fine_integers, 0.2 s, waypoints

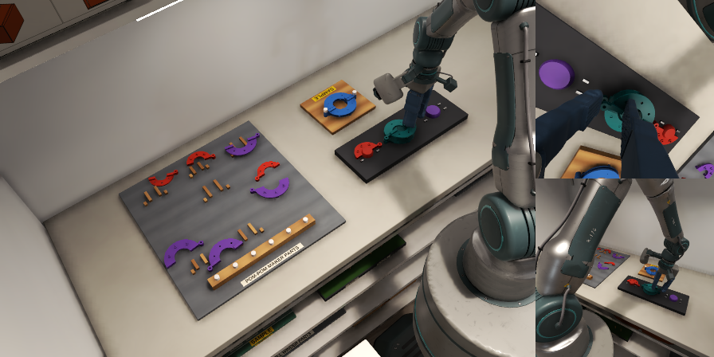R 450 -186 64, -5 20 -98, -23 95 21, 33. Base. Camera -142 602 1074, 54 -30 -78, -60 -79 -11
44970,-18555,6357,3684,-30799,-3193,3263,0,0,0

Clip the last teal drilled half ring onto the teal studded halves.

44852,-18605,5516,3889,-30771,-3132,2969,72,-3,2
